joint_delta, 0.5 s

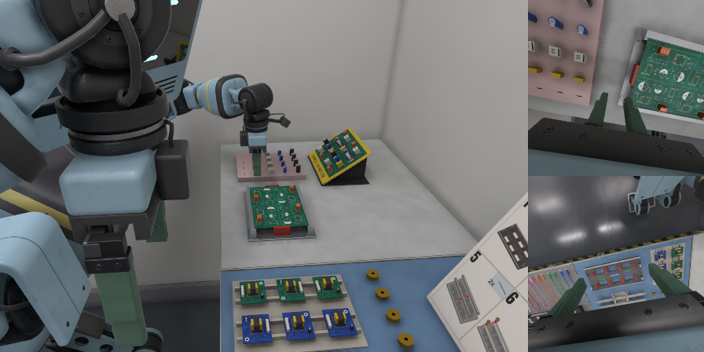R joints 47 128 29 102 141 -114 30, 317 -385 347, 0 0 -100, 0 100 0, 110. L joints 141 68 -92 114 -80 98 47, 469 348 71, 1 -1 -100, 0 -100 1, 29. Torso joints 256. Base. Camera 392 -643 570, 9 88 -47, 100 -10 1

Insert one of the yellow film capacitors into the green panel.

R500500500499500499500500 L492565472435462487366500 B500500500
